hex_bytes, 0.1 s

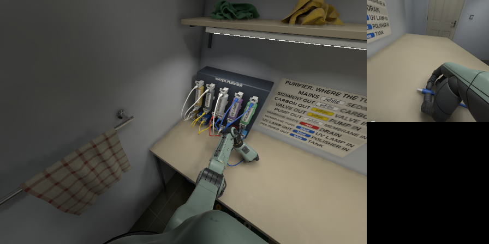R 448 758 475, 39 88 26, 54 0 -84, 1, tips 22 41 127, 27 67 130, 8 55 76, -14 51 67. Base. Head -54 43. Camera 756, 0 68 73, 100 0 0

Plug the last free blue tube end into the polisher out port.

81A8207A28417DE806FED80C7F380780080080080080080080080C801800800800800800
